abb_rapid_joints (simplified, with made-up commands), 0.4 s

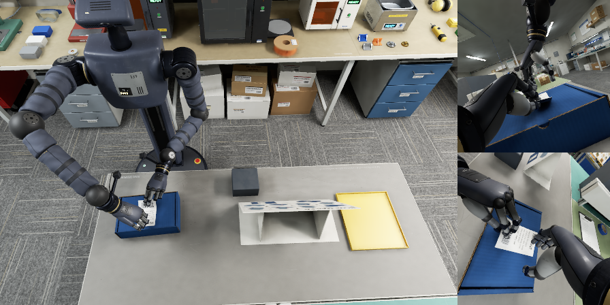R joints 102 10 -135 73 -43 32 143, 583 -20 121, -6 -18 -98, 30 93 -19, 54, tips 15 12 124, 21 81 126, 4 81 125, -13 82 121, -28 84 109. L joints -7 8 -29 108 -37 -18 56, 514 19 100, 65 -39 -65, -71 0 -71, 0, tips 15 -39 125, 23 -48 125, 6 -52 123, -10 -43 56, -22 -42 51. Torso joints 750. Base. Camera 1018 316 1186, -55 6 -83, 10 99 0
T_ROB_R: MoveAbsJ [101.9,10.2,-135.1,73.0,-42.5,32.0,142.6], v10, fine, tool0;
T_ROB_R: g_MoveTo 54.1;
T_ROB_R: Set_thumb [15.1,12.1,124.4];
T_ROB_R: Set_index [21.3,81.2,125.5];
T_ROB_R: Set_middle [3.8,81.1,124.9];
T_ROB_R: Set_ring [-12.6,81.9,121.4];
T_ROB_R: Set_little [-27.8,84.0,109.4];
T_ROB_L: MoveAbsJ [-6.9,8.1,-28.5,108.4,-36.7,-18.1,56.1], v10, fine, tool0;
T_ROB_L: g_MoveTo 0.0;
T_ROB_L: Set_thumb [14.7,-38.7,125.4];
T_ROB_L: Set_index [22.7,-48.2,124.6];
T_ROB_L: Set_middle [6.1,-51.6,123.3];
T_ROB_L: Set_ring [-10.0,-42.8,55.8];
T_ROB_L: Set_little [-21.8,-41.6,50.7];
Set_torso [750.4];
Set_base [0.0,0.0,0.0];

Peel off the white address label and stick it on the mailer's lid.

T_ROB_R: MoveAbsJ [95.7,11.1,-131.1,70.2,-50.2,32.4,145.0], v80, fine, tool0;
T_ROB_R: g_MoveTo 54.6;
T_ROB_R: Set_thumb [14.9,12.1,124.4];
T_ROB_R: Set_index [21.3,80.8,125.6];
T_ROB_R: Set_middle [3.9,80.3,124.9];
T_ROB_R: Set_ring [-12.5,81.7,121.4];
T_ROB_R: Set_little [-27.7,84.0,109.4];
T_ROB_L: MoveAbsJ [-6.6,8.1,-28.6,108.2,-36.5,-18.2,56.1], v10, fine, tool0;
T_ROB_L: Set_thumb [16.7,-50.9,121.4];
T_ROB_L: Set_index [21.2,-42.3,122.2];
T_ROB_L: Set_middle [5.7,-48.7,122.6];
T_ROB_L: Set_ring [-10.1,-43.1,55.7];
T_ROB_L: Set_little [-21.4,-41.6,50.7];
